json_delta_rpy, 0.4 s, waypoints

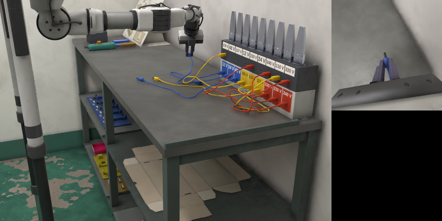R 905 300 63, 14 40 -90, 94 -33 0, 13. Base. Camera 22 -1338 489, 39 85 -36, 91 -42 -1

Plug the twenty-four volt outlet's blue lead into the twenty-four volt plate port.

{"arm": {"position": {"x": -13.4, "y": -84.0, "z": 58.2}, "rotation": {"roll": 0.2, "pitch": 0.1, "yaw": -11.5}, "grip": 0.00}}
